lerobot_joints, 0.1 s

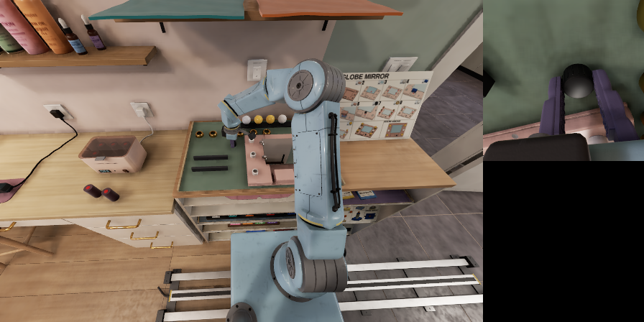R joints 2 40 36 98 -45 60 -50, 547 199 28, 0 0 -100, 98 -18 0, 27. Torso joints 435. Base. Camera 15 181 576, 62 -3 -78, -4 -100 0
{"j1.pos": 2.0, "j2.pos": 40.1, "j3.pos": 36.1, "j4.pos": 98.3, "j5.pos": -44.8, "j6.pos": 59.8, "j7.pos": -49.6, "grip.pos": 37, "t1.pos": 435.3, "forward.pos": 0.0, "left.pos": 0.0, "turn_left.pos": 0.0}

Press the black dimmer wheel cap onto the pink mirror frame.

{"j1.pos": 3.3, "j2.pos": 37.5, "j3.pos": 36.5, "j4.pos": 99.1, "j5.pos": -43.4, "j6.pos": 61.2, "j7.pos": -49.4, "grip.pos": 0, "t1.pos": 435.3, "forward.pos": 0.0, "left.pos": 0.0, "turn_left.pos": 0.0}
